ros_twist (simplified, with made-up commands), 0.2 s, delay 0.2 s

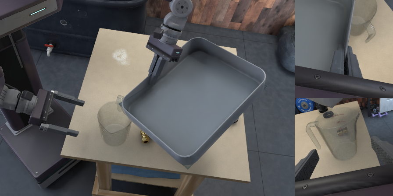R 474 -5 131, 68 63 -38, 69 -73 0, 110. L 568 245 223, 15 -50 -85, -98 6 -20, 4. Camera 938 -251 978, -35 47 -81, 70 70 10

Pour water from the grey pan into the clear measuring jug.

right_twist: {linear: {x: 0.000, y: 0.000, z: 0.000}, angular: {x: 0.00, y: 0.00, z: 0.00}}
right_gripper: {position: 0.110}
left_twist: {linear: {x: 0.002, y: -0.003, z: 0.000}, angular: {x: 0.00, y: 0.00, z: 0.00}}
left_gripper: {position: 0.000}
